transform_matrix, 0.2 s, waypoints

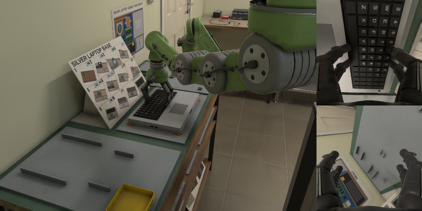R 481 -608 960, 35 -62 -70, -35 61 -71, 124, tips 18 -70 147, 18 70 147, -18 70 147, -18 -70 147. L 502 -272 855, 0 0 -100, 100 1 0, 72, tips 19 42 146, 18 -45 147, -18 -46 147, -18 51 147. Base. Camera 122 709 1392, 32 -82 -47, -94 -35 -1
right matrix: -0.868 -0.348 0.355 0.481 -0.497 0.610 -0.617 -0.608 -0.001 -0.712 -0.702 0.960; gripper: 0.124; thumb: 0.018 -0.070 0.147; index: 0.018 0.070 0.147; middle: -0.018 0.070 0.147; ring: -0.018 -0.070 0.147
left matrix: -0.013 1.000 0.004 0.502 1.000 0.013 0.004 -0.272 0.004 0.004 -1.000 0.855; gripper: 0.072; thumb: 0.019 0.042 0.146; index: 0.018 -0.045 0.147; middle: -0.018 -0.046 0.147; ring: -0.018 0.051 0.147
base: 0.000 0.000 0.000

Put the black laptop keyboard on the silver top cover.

right matrix: -0.867 -0.350 0.355 0.481 -0.498 0.613 -0.614 -0.607 -0.003 -0.709 -0.705 0.960; ring: -0.018 -0.069 0.146
left matrix: -0.003 1.000 -0.001 0.502 1.000 0.002 -0.003 -0.274 -0.003 -0.001 -1.000 0.852; gripper: 0.056; thumb: 0.019 0.043 0.146; index: 0.018 -0.019 0.143; middle: -0.018 -0.015 0.141; ring: -0.018 0.006 0.138
base: 0.000 0.001 0.000
